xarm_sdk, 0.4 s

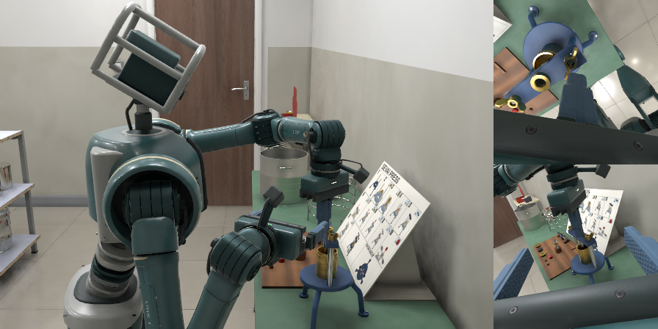R 300 -278 325, 60 80 -7, 80 -61 -3, 110. L 416 -110 242, 0 -1 -100, -85 -52 0, 0. Base. Camera 88 -1098 655, 15 96 -26, 99 -15 0
right.set_servo_cartesian([300.2, -277.8, 324.5, -156.3, -85.6, 29.1])
right.set_gripper_position(850)
left.set_servo_cartesian([416.5, -110.0, 241.7, 179.8, -0.3, -58.6])
left.set_gripper_position(0)
base.move(0.0, 0.0, 0.0)

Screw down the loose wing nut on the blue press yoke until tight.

right.set_servo_cartesian([300.9, -278.6, 323.9, -155.5, -85.6, 28.3])
left.set_servo_cartesian([421.7, -111.7, 253.9, 179.8, 0.1, -58.4])
left.set_gripper_position(201)
base.move(0.2, -0.1, 0.0)
